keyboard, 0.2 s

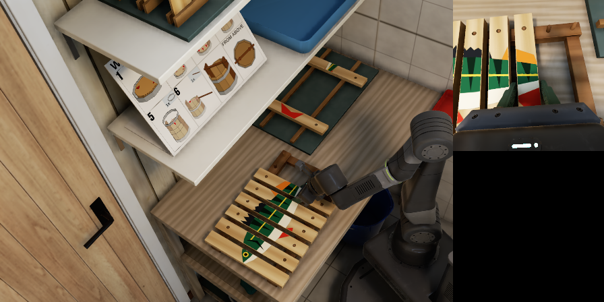R 30 1570 958, -43 85 31, 58 0 81, 50. Base. Camera 1604, -11 80 59, 99 14 0

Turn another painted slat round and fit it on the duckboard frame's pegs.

> d1 r11
